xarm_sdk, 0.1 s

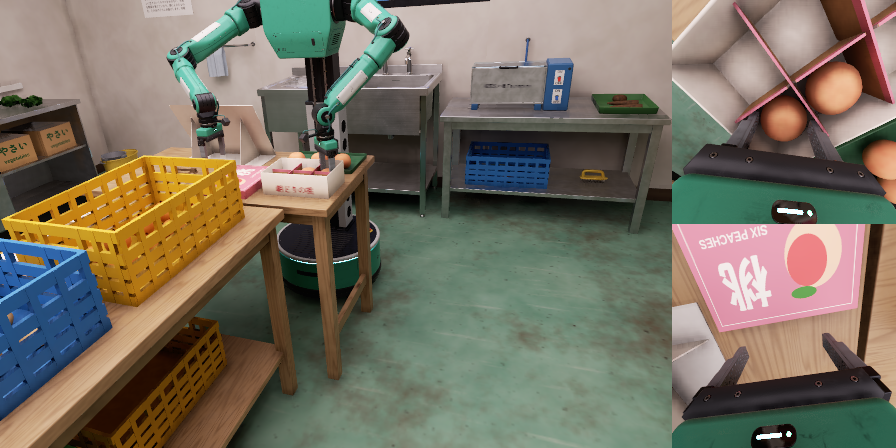R 632 -182 910, 0 -1 -100, 100 1 0, 110. L 583 275 860, 0 0 -100, -70 -71 0, 72. Base. Camera 2125 919 1435, -84 -34 -43, -35 94 -7
right.set_servo_cartesian([632.1, -181.8, 910.0, 179.8, 0.4, 90.4])
right.set_gripper_position(847)
left.set_servo_cartesian([582.8, 274.9, 860.2, 180.0, 0.0, -44.5])
left.set_gripper_position(557)
base.move(0.0, 0.0, 0.0)

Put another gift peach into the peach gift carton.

right.set_servo_cartesian([632.0, -181.8, 910.3, 179.8, 0.4, 90.4])
right.set_gripper_position(850)
left.set_servo_cartesian([583.3, 274.5, 895.1, 180.1, 0.0, -44.5])
